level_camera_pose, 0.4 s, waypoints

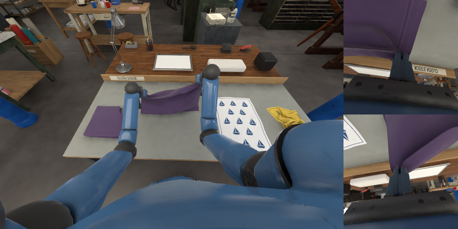R 188 504 605, 1 79 61, -100 0 3, 4. L -207 607 585, 1 83 56, -100 0 2, 3. Base. Head -11 55. Camera 1586, 0 82 57, 100 0 0
R547626401501579561400500503004 L448652396501583556400500502003 B500500500 E500500

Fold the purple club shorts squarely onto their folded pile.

R552626394503579561400500506002 L453652392501583556400500502001 B520493518
